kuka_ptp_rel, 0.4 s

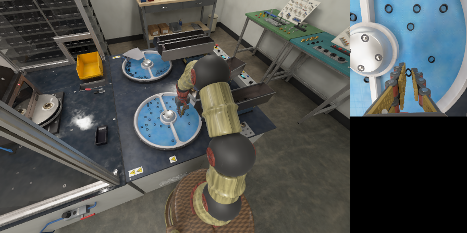R joints 8 22 35 84 0 38 -11, 618 -87 68, 0 -1 -100, 5 -100 1, 12. Torso joints 263. Base. Camera 49 167 902, 55 -19 -82, -33 -94 0

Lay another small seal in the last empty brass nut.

PTP_REL {A1 0.93, A2 -10.63, A3 4.74, A4 12.90, A5 -0.33, A6 -6.87, A7 -4.78}
GRIP(10.2)
